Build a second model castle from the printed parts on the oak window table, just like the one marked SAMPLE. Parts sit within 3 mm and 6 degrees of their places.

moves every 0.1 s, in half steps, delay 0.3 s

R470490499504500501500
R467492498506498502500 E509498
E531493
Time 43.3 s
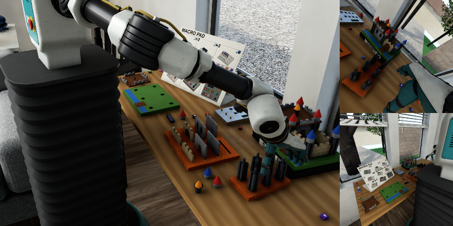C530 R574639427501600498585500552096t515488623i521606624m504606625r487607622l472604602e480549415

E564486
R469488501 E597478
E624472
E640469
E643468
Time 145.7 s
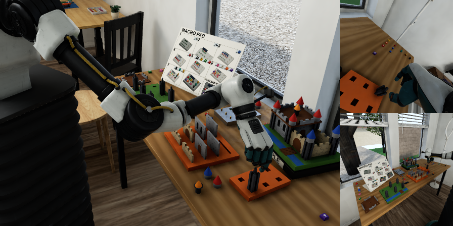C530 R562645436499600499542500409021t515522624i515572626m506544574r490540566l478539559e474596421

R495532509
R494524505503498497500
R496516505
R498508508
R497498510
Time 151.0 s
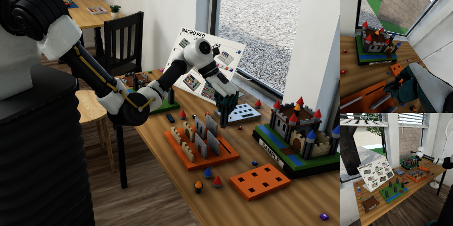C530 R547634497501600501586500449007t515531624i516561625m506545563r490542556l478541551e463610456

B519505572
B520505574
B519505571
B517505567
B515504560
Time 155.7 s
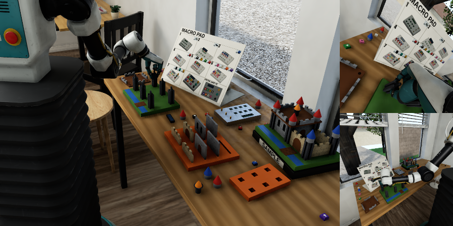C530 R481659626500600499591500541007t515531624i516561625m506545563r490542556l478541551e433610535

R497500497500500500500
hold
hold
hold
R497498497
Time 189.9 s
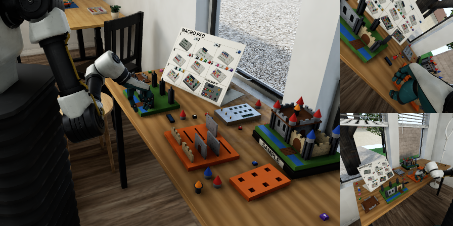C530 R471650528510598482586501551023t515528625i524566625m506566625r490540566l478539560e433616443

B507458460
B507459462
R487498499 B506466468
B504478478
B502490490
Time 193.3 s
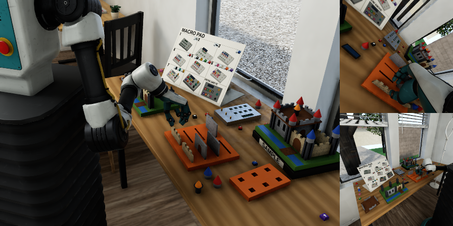C530 R506656509507598480594500535023t515528625i524566625m506566625r490540566l478539560e451617433

R494534501
R496526499
R494522501
hold
R494506501
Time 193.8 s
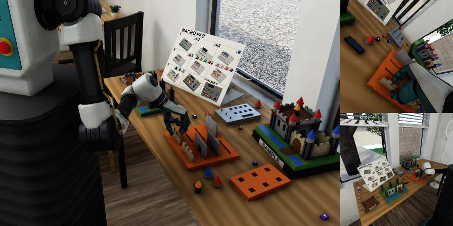C530 R506666510507598480594500535023t515528625i524566625m506566625r490540566l478539560e447619434

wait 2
Rt500506500i500495500m500495500
hold
Rt500506500i500494500m500495500
Rt500506500i500494500m500495500
Rt500506500i500494500m501495500
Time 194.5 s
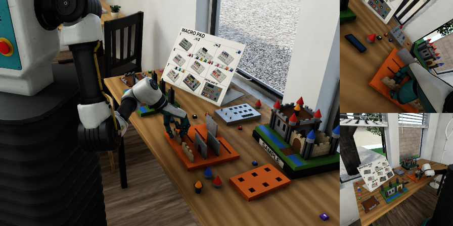C530 R506669510508598480594500535021t515529625i524565626m506564626r490540566l478539560e446619434

Rt500506500i500494500m501494500
Ri500494500m500494500
Rt500504499i499498499m500499499
Rt500509497i499497498m499498498r500500499l501500499
Rt501514495i498496498m499497497r500500497l501500497
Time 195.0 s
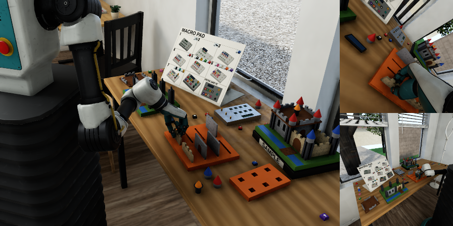C530 R506669510508598480594500535004t515537625i524556626m507556626r490540566l478539560e446619434

Rt501515495i499494498m499494497
Rt501513495r500500497l501500497
R494488501i499493497r500500497l501500497
R494464501
R492446514r500500497l500500498
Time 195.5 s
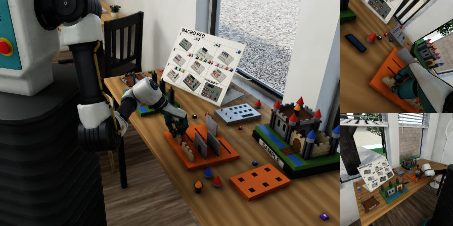C530 R506669510507598480594500535002t515539625i524555626m506556625r490540564l479539558e446619434

R488442539r500500497l500500498
R485448569500498500500
R483458592500496500500r500501498l500501498
R482466604500496500500
R484466608500496500500
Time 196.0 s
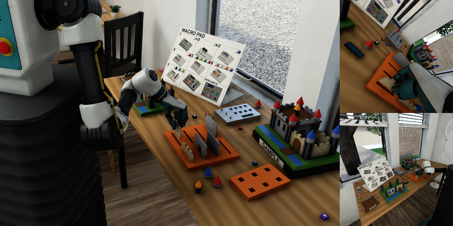C530 R505659513508598480594500535001t515539625i524555625m506556625r490540559l479539554e447620437

R484466608r499501499l500501499
R482466607500496500500
R482468607
R483466605501496498500t502513496r500501499l500501499
R482466607503496500500
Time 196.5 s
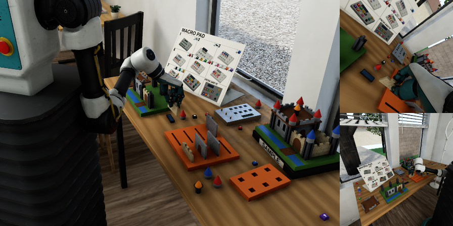C530 R502649538508598480593500537001t515539625i524555625m506556625r490541557l479540552e440624468

R482466607
R482466607500496500500
R483466605500496500500
R484478601501496498500
R484496594
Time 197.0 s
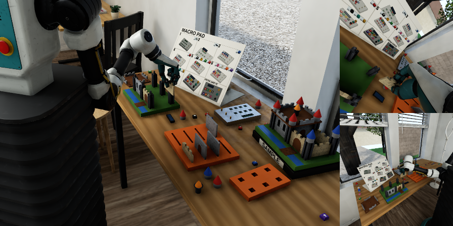C530 R499640566508598480592501539001t515539625i524555625m506556625r490542556l478542551e436618496

R487518570503496500500
R491536538
R494538511
R496522499
R495506496
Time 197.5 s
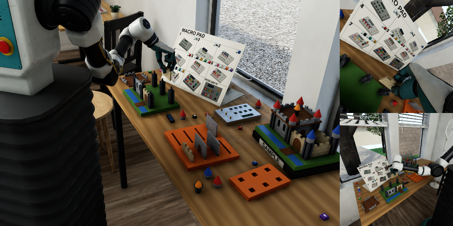C530 R496637591509598480591500542001t515539625i524555625m506556625r490542556l478542551e436606515

hold
hold
R496508499499502494500
R496514499500504490500
R496520499
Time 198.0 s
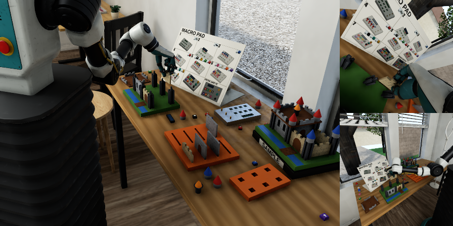C530 R496642592508598481591500542001t515539625i524555625m506556625r490542556l478542551e436606515

R497520498
R497518498
R497514498
R496512499
R494512498
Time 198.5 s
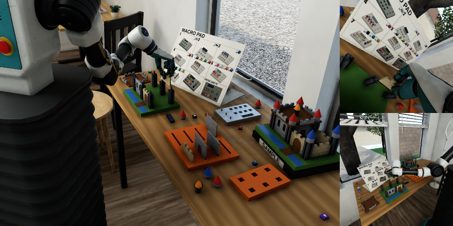C530 R496645592512597481591497540001t515539625i524555625m506556625r490542556l478542551e436606515

R494514498
R495516496
R497512498
hold
hold
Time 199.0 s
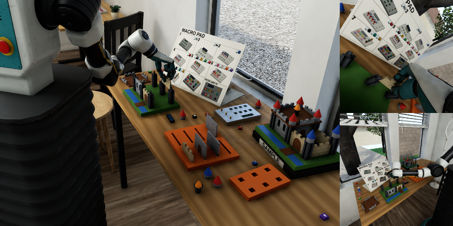C530 R496649592512597481591497540001t515539625i524555625m506556625r490542556l478542551e436606514

hold
R494514498498500499500
R494532498
R495548496
R497552498
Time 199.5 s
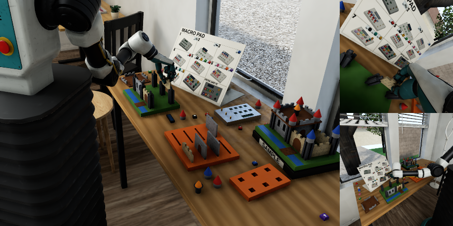C530 R496650592512597481591497540001t515539625i524555625m506556625r490542556l478542551e436607514

R497544498
R496534499500498500500
R495524496
R495518496
R495510496500500500500
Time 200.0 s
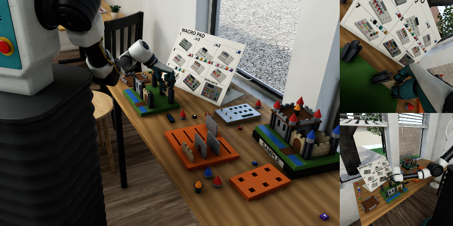C530 R496661592512597480592497540001t515539625i524555625m506556625r490542556l478542551e437606514

hold
hold
hold
Rt501507498i499496499m500497499
Rt500499500i500499500m500499500
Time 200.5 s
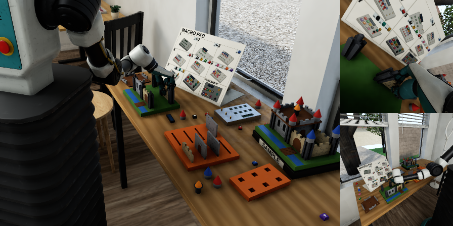C530 R496665592512597480592497540001t515539625i524555625m506556625r490542556l478542551e438606515

Rt500498500i500502500m500502500
Rt500496500i500504500m500504500
Rt500490499i501512500m500511499r500499502l500499501
Ri500510500m500509500r500498506l501497503
Rt500494500i499505500m500505500r500500505l500499504
Rr500500503l500499503
R495486496r500500502l500499505
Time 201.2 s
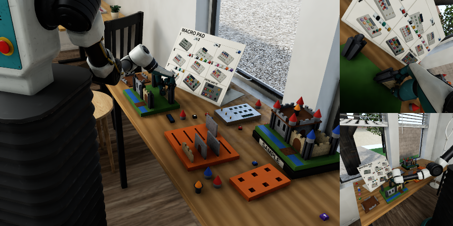C530 R496665592512597480591497540012t515534625i525560626m506561625r490542556l478542551e438606515

R497464498r500500502
R496444499r500500502l501500504
R496436499r500500502
R494432498r500500502
R495432496r500500502
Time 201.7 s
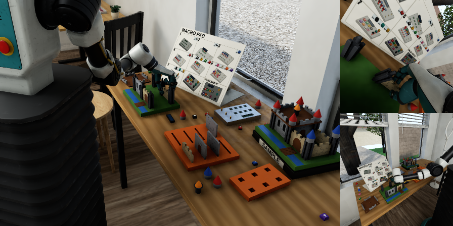C530 R496662592512597480592497540023t515527625i524565626m506566625r490541562l478539558e437606514

R498436486
R505442464500498500500r500499501
R510462437500496500500
R515492414499494502500
R518516400499494502500
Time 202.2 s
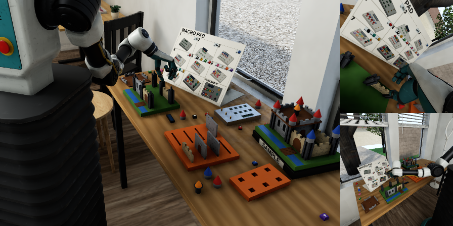C530 R496645591512597480591497540023t515528625i524565626m506566625r490541565l479539560e436606514

R520524394499494502500
R517526398500494500500
R517524398500494500500
R517526398499494502500
R517526395499494502500
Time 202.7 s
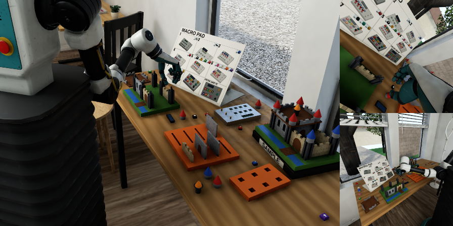C530 R501643570511598481590498544023t515528625i524565626m506566625r490540566l479539560e437617497

R516526399499496502500
R516524402499496502500
R514520415500496500500
R509516434500496500500
R502512461
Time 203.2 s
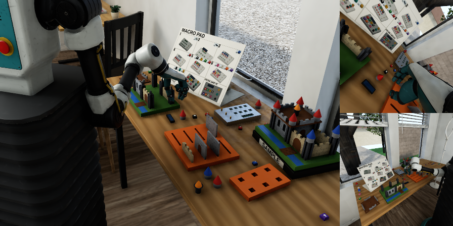C530 R507649543511598482588499548023t515528625i524565626m506566625r490540566l479539560e445624469

R498506483499498502500
hold
hold
hold
B496499496
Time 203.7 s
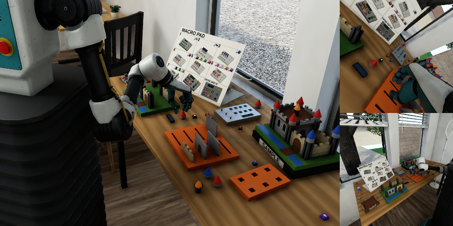C530 R510652529510598482587500550023t515528625i524565626m506566625r490540566l479539560e452622450

B486497486
B473494472
B462492461
B458491457
B460491459
